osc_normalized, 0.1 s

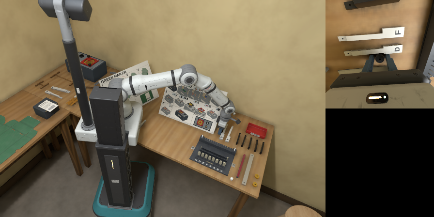R 154 -663 816, 0 1 -100, -92 39 0, 35. Base. Camera -963 -294 2012, 73 3 -68, 8 -100 5

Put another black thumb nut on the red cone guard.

[0.000, 0.000, 0.000, 0.000, 0.000, 0.000, 1.00, 0.000, 0.000, 0.000]
